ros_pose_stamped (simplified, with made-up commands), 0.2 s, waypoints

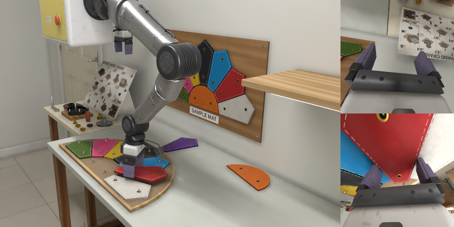R 38 -350 46, -5 5 -100, -78 -63 0, 85. L 346 254 378, 0 0 -100, 0 100 0, 94. Base. Camera -551 -1387 639, 56 77 -31, 81 -59 0
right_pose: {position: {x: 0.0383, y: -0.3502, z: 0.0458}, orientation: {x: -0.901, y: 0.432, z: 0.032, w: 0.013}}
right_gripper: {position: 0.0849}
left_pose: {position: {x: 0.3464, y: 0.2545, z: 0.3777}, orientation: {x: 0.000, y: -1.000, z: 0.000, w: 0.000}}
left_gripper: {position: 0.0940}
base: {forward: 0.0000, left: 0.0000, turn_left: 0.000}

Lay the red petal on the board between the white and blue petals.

right_pose: {position: {x: 0.0383, y: -0.3502, z: 0.0388}, orientation: {x: -0.901, y: 0.432, z: 0.032, w: 0.013}}
right_gripper: {position: 0.0720}
